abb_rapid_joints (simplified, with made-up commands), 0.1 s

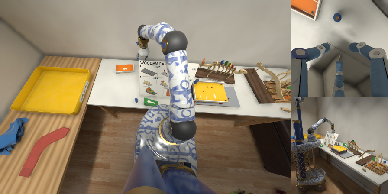R joints -11 53 18 68 -16 62 115, 606 212 144, 0 0 -100, 9 -100 0, 46, tips 0 -31 146, 27 16 147, -27 15 147. Torso joints 525. Base. Camera -1 156 785, 40 3 -92, 7 -100 0
MoveAbsJ [-11.5,53.0,17.7,67.8,-15.7,61.5,114.8], v10, fine, tool0;
g_MoveTo 45.9;
Set_thumb [0.0,-30.8,146.4];
Set_index [27.2,15.7,146.7];
Set_middle [-26.7,15.2,146.7];
Set_torso [524.9];
Set_base [0.0,0.0,0.0];

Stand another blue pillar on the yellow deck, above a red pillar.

MoveAbsJ [-11.4,53.0,17.7,67.9,-15.7,61.5,114.8], v100, fine, tool0;
Set_index [27.3,15.7,146.7];
Set_middle [-26.7,15.4,146.6];
Set_base [0.0,14.3,0.0];
